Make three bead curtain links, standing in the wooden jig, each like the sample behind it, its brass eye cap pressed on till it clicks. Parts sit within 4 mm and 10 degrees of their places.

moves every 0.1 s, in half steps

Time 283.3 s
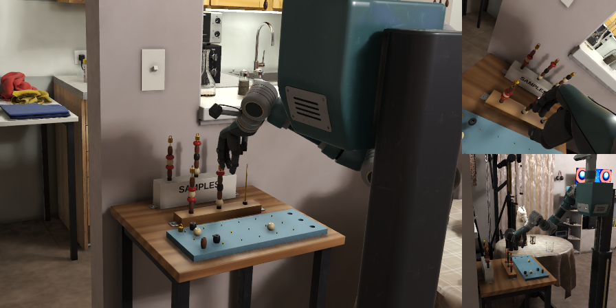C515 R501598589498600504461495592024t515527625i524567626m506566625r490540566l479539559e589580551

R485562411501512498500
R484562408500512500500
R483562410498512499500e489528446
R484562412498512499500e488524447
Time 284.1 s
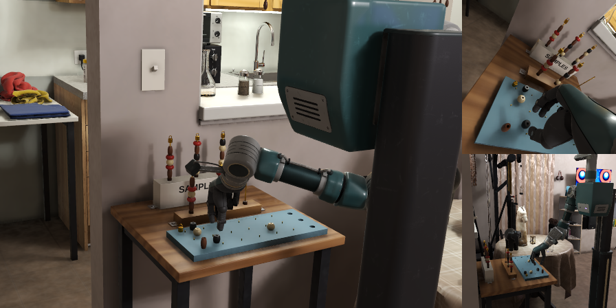C515 R496622558498600504474495597024t515527625i524567626m506566625r490540566l479539559e585590529

hold
R500500497
hold
R500502497
R500512497
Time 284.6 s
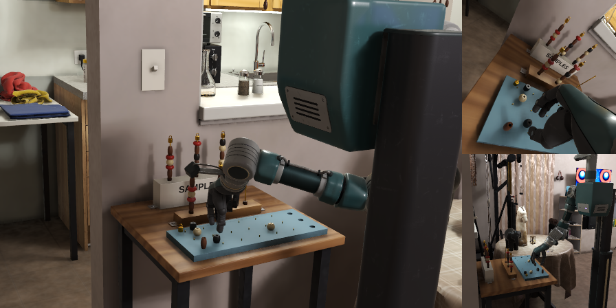C515 R495622558498600504475495597024t515527625i524567626m506566625r490540566l479539559e585591528

R501524498
R500530500
R498530499
R500524497
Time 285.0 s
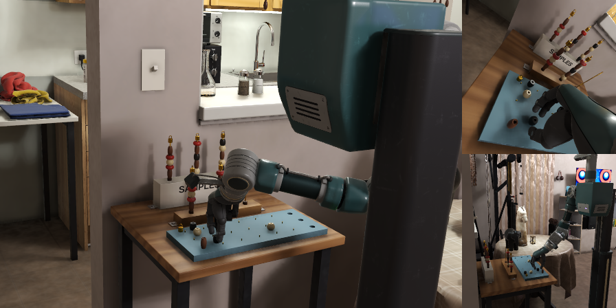C515 R495629558499600504475496597024t515527625i524567626m506566625r490540566l479539559e586591527

R500518497
hold
R500502497
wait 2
Rt500506500i500494500m500495500
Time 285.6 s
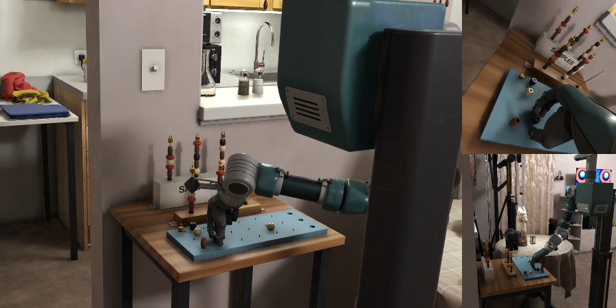C515 R496631558498600504475495597024t515527625i524567626m506566625r490540566l479539559e587591527

hold
Rt500506500i500494500m500495500
Rt500505500i500494500m500495500
Rt500505500i500494500m500495500
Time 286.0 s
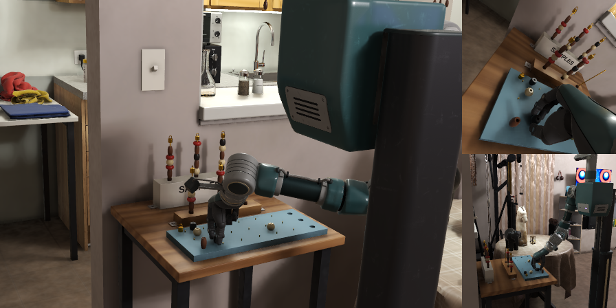C515 R496631558498600504475495597011t515533625i524560626m506560626r490540566l479539559e587591527

Rt500501500i499498500m500499500
Rt501506498i499497499m500499499r500500499l500500499
Rt501508497i499497498m500498498r500500497l500500498
R498496499t501509497i499495498m500496498l501500497
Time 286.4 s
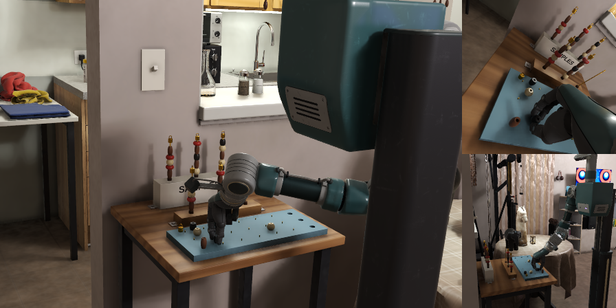C515 R496631558498600504475495597009t515534625i524559626m506559625r490540565l479539559e587591527

R498486499t501508498r500500497
R500470500r500500497l500500497
R502454504m500496499r500500497e496496517
R508446523501496498500e502490531
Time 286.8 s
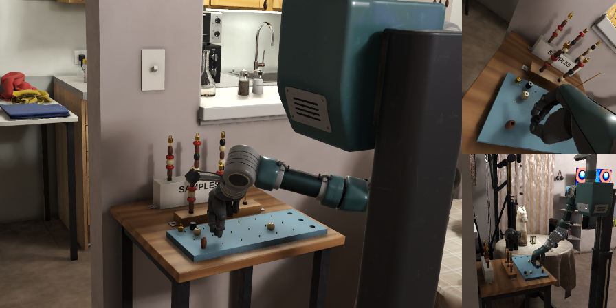C515 R496625559498600504475495597009t515534625i524558626m506559625r490540561l479539555e586591528

R517446552501492498500r500501498l500501499
R525448572500490500500
R530450582500488500500
R530448585500488500500
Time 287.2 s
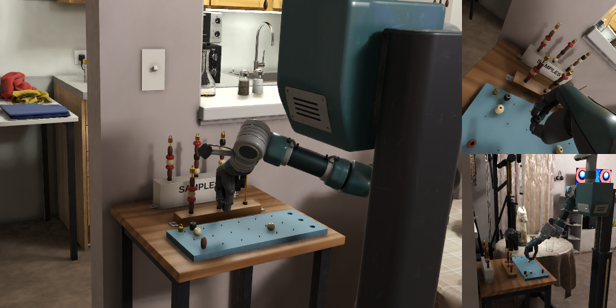C515 R501614573499600504468495595009t515534625i524558626m506559625r490541559l478540554e591587538

R529450584500488500500
R529450584500488500500e531464556
R530452585500488500500e531460556
R530450585502488501500
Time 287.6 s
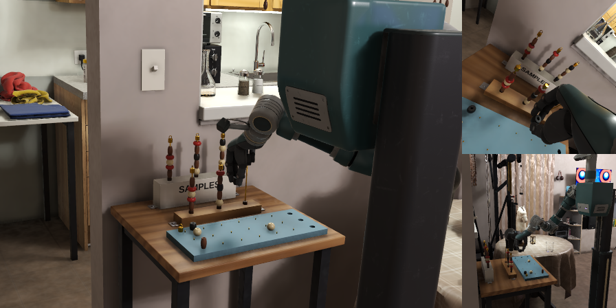C515 R507603592499600504459496591009t515534625i524558626m506559625r490541559l478540554e597579550

R531450584502488501500
R528454581500490500500
R525460579500490500500
R517470569502492501500
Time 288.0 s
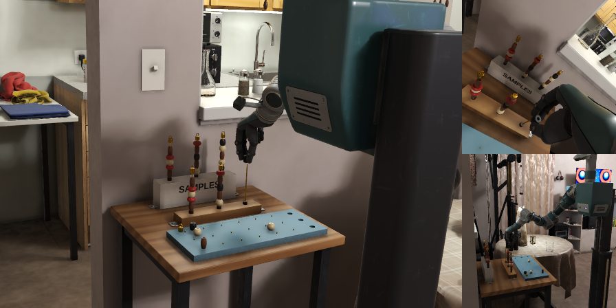C515 R513594611498600504451496587009t515534625i524558626m506559625r490541559l478540554e601571559

R508484555502496501500
R501494533
hold
R498498499
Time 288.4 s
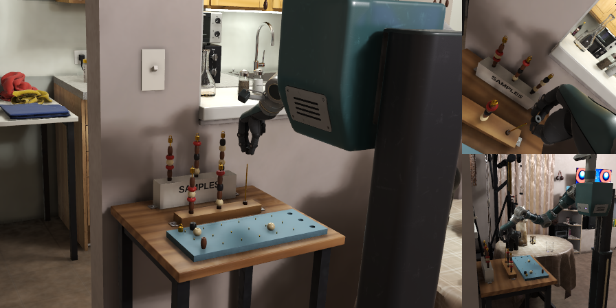C515 R515592619498600504450496586009t515534625i524558626m506559625r490541559l478540554e601568562

hold
hold
R498510496
R498520496
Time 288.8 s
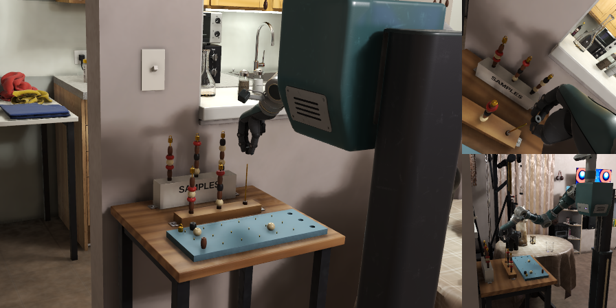C515 R514593619497600504450495586009t515534625i524558626m506559625r490541559l478540554e601569562

R499524494
R499522494
R500520497
R500516500
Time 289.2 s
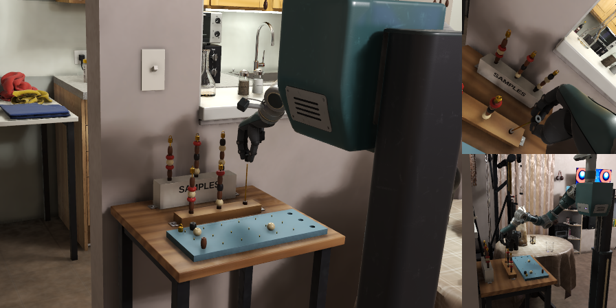C515 R514598619498600504450495586009t515534625i524558626m506559625r490541559l478540554e601570560

R499512502
R499510502
R500510500
R500508497
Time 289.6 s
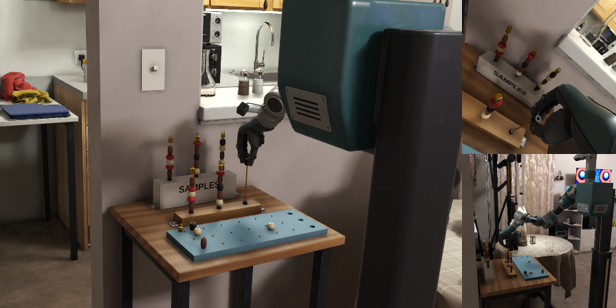C515 R514601620498600504450495586009t515534625i524558626m506559625r490541559l478540554e601571560

R501504496
hold
hold
hold
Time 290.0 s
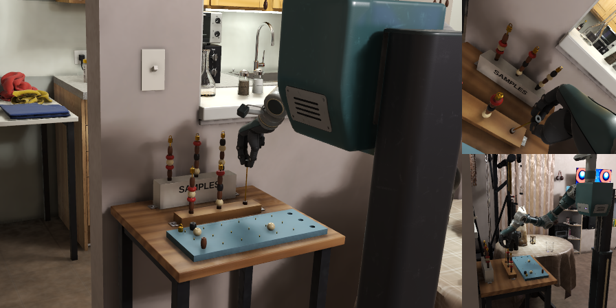C515 R514602620497600504450495586009t515534625i524558626m506559625r490541559l478540554e601571559

R500522497
R500548497
R500570497
R500578497
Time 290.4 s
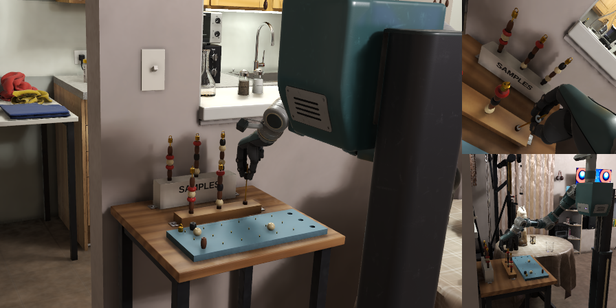C515 R515613620498600504450496586009t515534625i524558626m506559625r490541559l478540554e601573557

R498572496
R500556497
R500530497
R500508497500500500500
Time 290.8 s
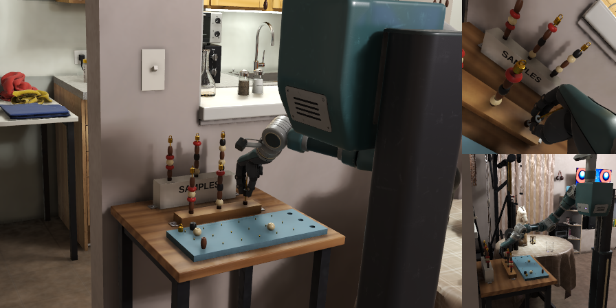C515 R514623619498600504450495586009t515534625i524558626m506559625r490541559l478540554e600576553

R500498497
hold
hold
Rt500506499i499497500m500497499
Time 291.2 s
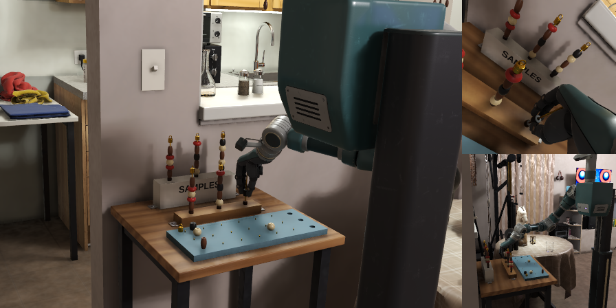C515 R514623619498600504450496586009t515534625i524558626m506559625r490541559l478540554e600576553

Rt500502500i500499500m500499500
Rt500499500i500500499m500501500
Ri500501500m500501500
Rt500498500i500502500m500502500
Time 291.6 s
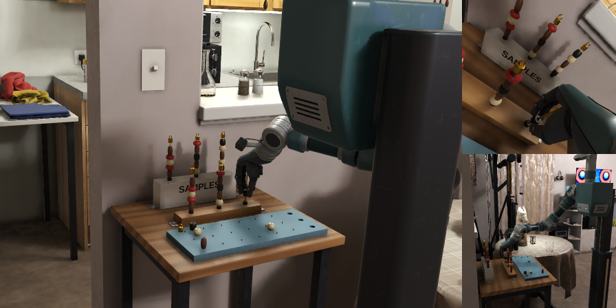C515 R514623619498600504450496586012t515533625i524560626m506560626r490541559l478540554e600576553

Rt500498500i500503500m500503500
Rt500495499i500506499m500505499r500500501l500500501
Rt500493499i500508499m500507499r500500502l500499502
Rl500499504
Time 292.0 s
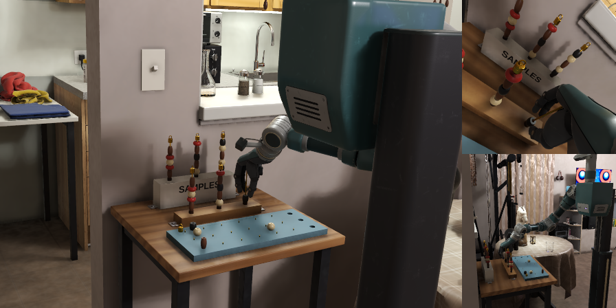C515 R514623619498600504450496586025t515527624i524567625m506567625r490541561l478539555e600576553

Rt500497500r500500502l501499504
Rr500500502l501500503
Rr500500502
R500496497r500500502
R500478497r500500502e505490511
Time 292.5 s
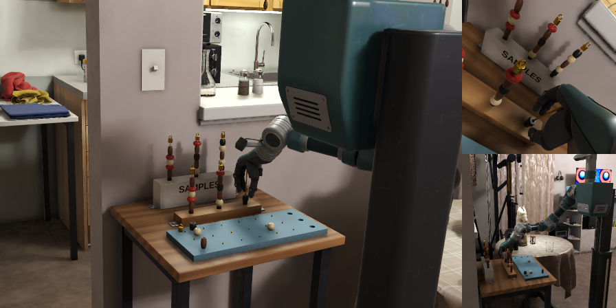C515 R514623619498600504450496586028t514525624i524569625m506568625r490541564l479539559e600576553

R500452497i499500500
R500424497r500500502
R499404494r500499501
R503406490
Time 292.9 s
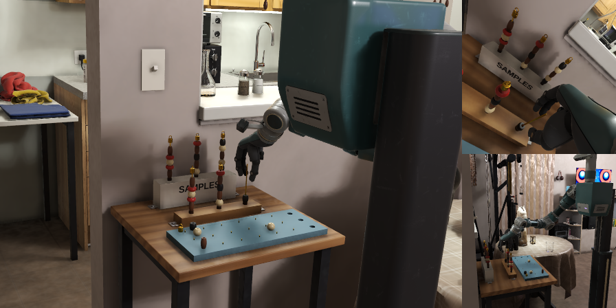C515 R515608619497600504450495586028t514525624i523569625m506568625r490541566l479539559e601573557

R508422481
R514452470498494499500
R517478466500486500500
R513498468500476500500
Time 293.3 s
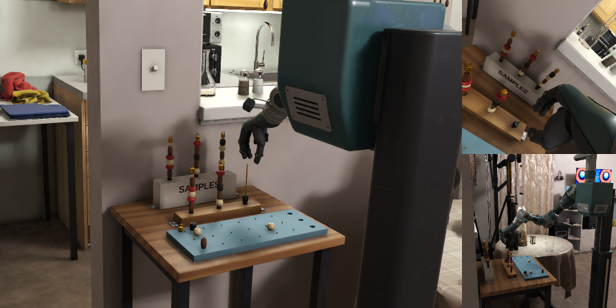C515 R517597614497600504446495584028t514525624i523569625m506568625r490540566l479539559e606570559

R503508468500468500500
R482520456500466500500
R462530439498466499500
R444536426498468499500
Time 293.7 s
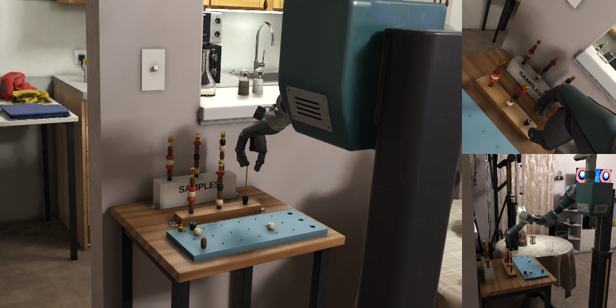C515 R515601605497600503427496568028t514525624i523569625m506568625r490540566l479539559e610570557

R438538422500470500500
R436540420500472500500
R436540420500472500500
R436542420500472500500
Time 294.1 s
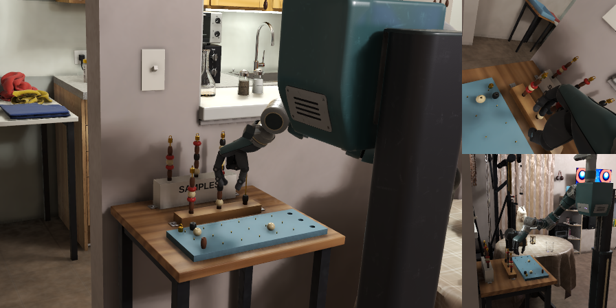C515 R501609588497600502414496551028t514525624i523569625m506568625r490540566l479539559e603575554

R436540420502472501500e463516491
R435540422500472500500
R439538427500474500500
R454536443500482500500
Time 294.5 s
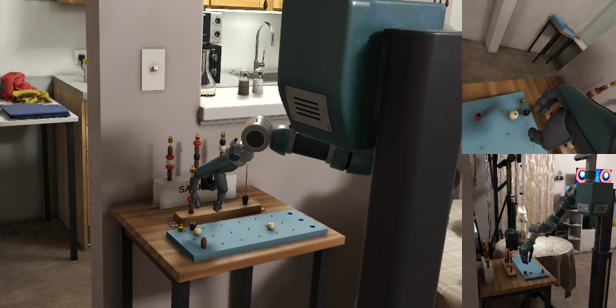C515 R487618572496600501405496532028t514525624i523569625m506568625r490540566l479539559e594579552

R472530463500488500500
R488516482
R497506493
R500500497
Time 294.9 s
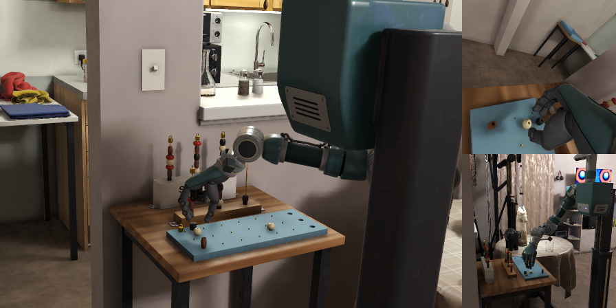C515 R484622567496600501404496527028t514525624i523569625m506568625r490540566l479539559e591580550

hold
R498500499
R500512497
R500526497
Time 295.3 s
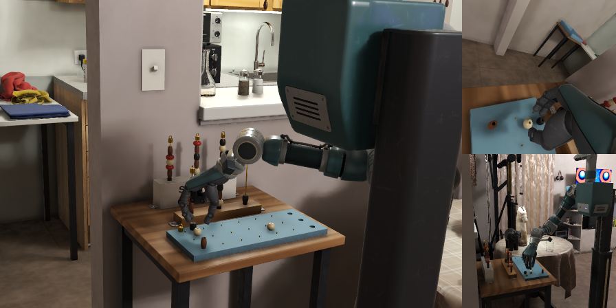C515 R484624567496600501404496527028t514525624i523569625m506568625r490540566l479539559e591580550

R501532498
R501530498
R500526497
R500520497
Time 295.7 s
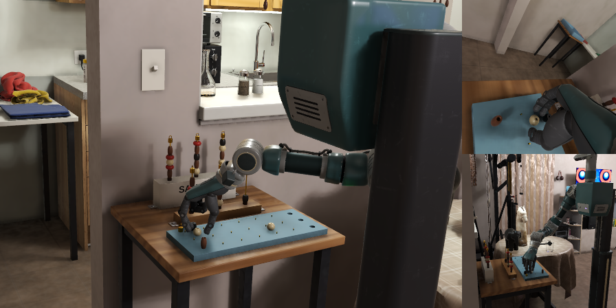C515 R484630567496600501404496527028t514525624i523569625m506568625r490540566l479539559e591581548

R500510497
hold
hold
hold
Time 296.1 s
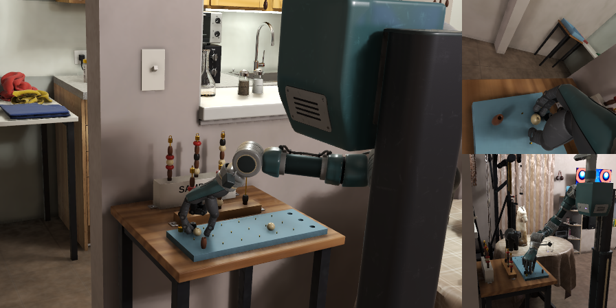C515 R484631567496600501404496527028t514525624i523569625m506568625r490540566l479539559e591581548

Rt501505500i500497500m500496500
hold
Rt500505500i500497500m500496500
R500500497t500504500i500497500m500496500
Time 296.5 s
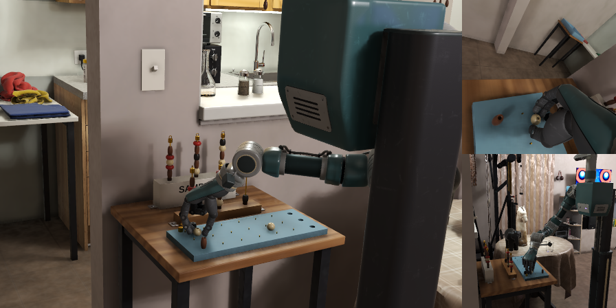C515 R484631567496600501404496527019t515530624i523565625m506564625r490540566l479539559e591581548

Rt500504500i500497500m500496500
Rt500504500i500497500m500496500
Rt500499500i500497500m500501500
Rt500499500i500496501m500501500
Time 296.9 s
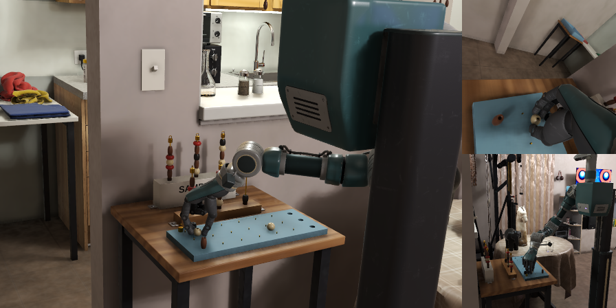C515 R484631567496600501404496527016t515531625i524562625m506563625r490540566l479539559e591581548

Rt500503499i500501500m500499499
Rt501508498i500500499m500496499r500500499l500500499
R500494497t500506499m500497499r500500497l500500498
R500484497m500497499l500500497
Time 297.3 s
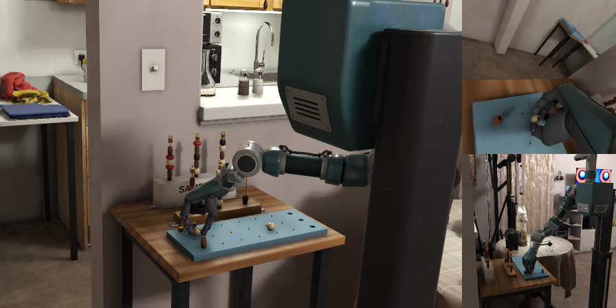C515 R484630567496600501404496527014t515533624i524562625m506563625r490540564l479539558e591581548

R500470500i500499500m500496499r500500497
R502456504500502500500r500501498l500501498
R513446519502510501500
R530446541500520500500
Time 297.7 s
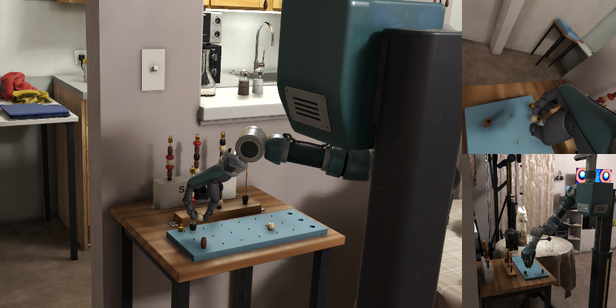C515 R486621571496600502405495532014t515533625i524562625m506562626r490541561l478540555e592580550

R540448558500528500500
R544450566500532500500r499500499
R547454568500534500500
R547454568500536500500t500505499r500501499l501500499
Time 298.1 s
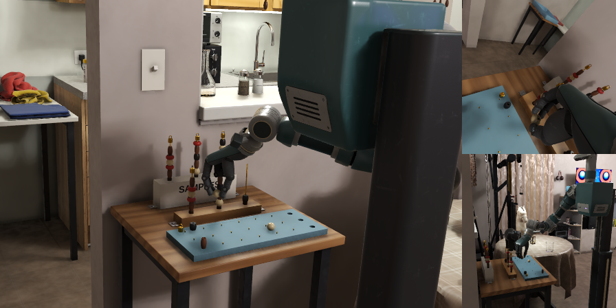C515 R496611586496600502416495554014t515533625i524562625m506562626r490541561l478540555e598578552

R546452570500534500500r500501499
R546452570501534498500m500496498
R546454570501534498500t500505498i500499499r500500499
R545452568500534500500
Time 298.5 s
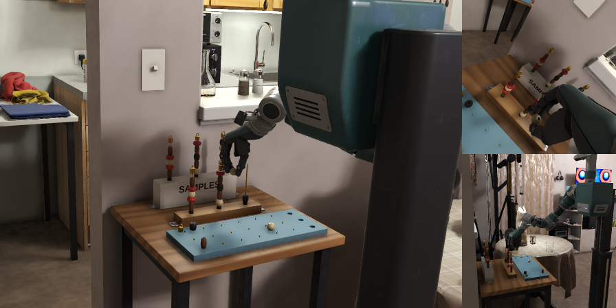C515 R506601601497600503432495573014t515533624i524562625m507562625r490541560l479540554e600575555

R545454568500534500500
R543460567500530500500
R530470561501522498500e500480524
R517484549501514498500
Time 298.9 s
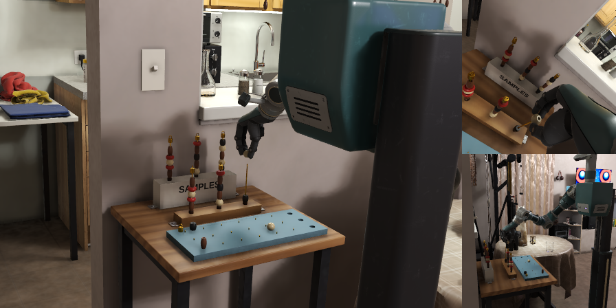C515 R514593616498600503448496585014t515533624i524562624m507562625r490541560l479540554e601571559

R507492532
R502496511
R500498500
hold
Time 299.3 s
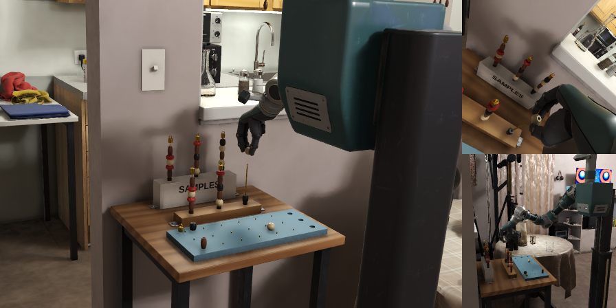C515 R515593619498600504449496586014t515533624i524562624m507562625r490541560l479540554e600570561

hold
hold
R498512496
R496522495
R498526496
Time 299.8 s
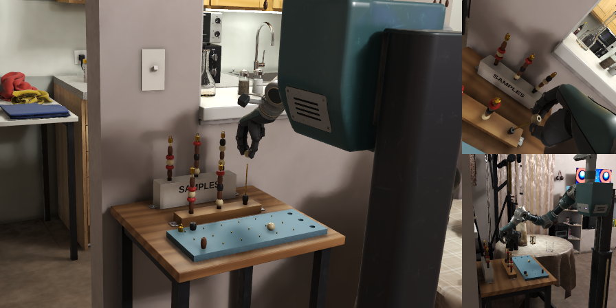C515 R514595619498600504449496586014t515533624i524562624m507562625r490541560l479540554e600571560

R500524497
R500520500
R499514502
R498512499
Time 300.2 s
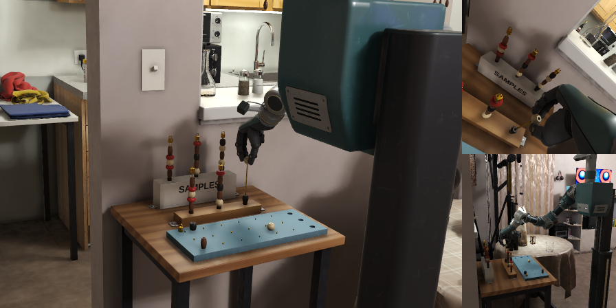C515 R514600619498600504449496586014t515533624i524562624m507562625r490541560l479540554e600572559

R500512497
R500506497
hold
hold
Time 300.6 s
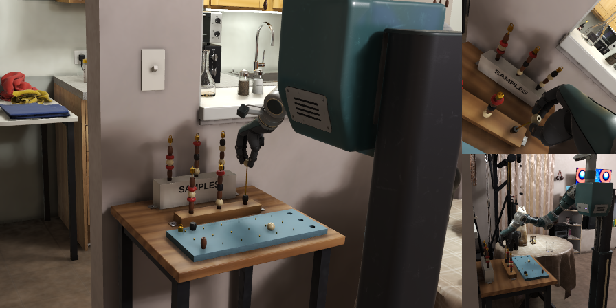C515 R514602619498600504449496586014t515533624i524562624m507562625r490541560l479540554e600572558

R498522496
R500548497
R500570497
R500576497
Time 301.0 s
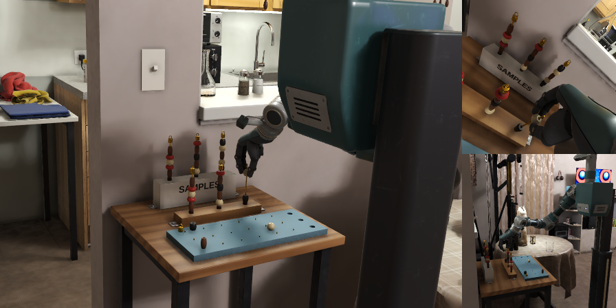C515 R514611619498600504449496586014t515533624i524562624m507562625r490541560l479540554e600574556

R500570497
R500554497
R500528497
R500510497
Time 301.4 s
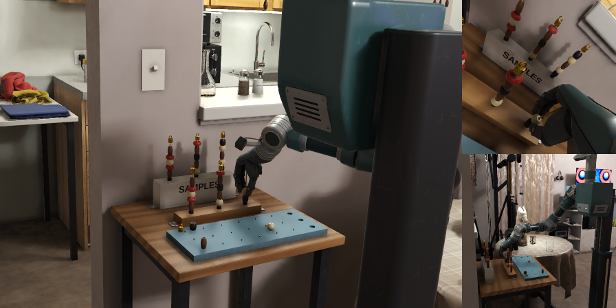C515 R514623619498600504449496586014t515533624i524562624m507562625r490541560l479540554e599577553

hold
hold
Rt500504499
Rt500501500m500499500
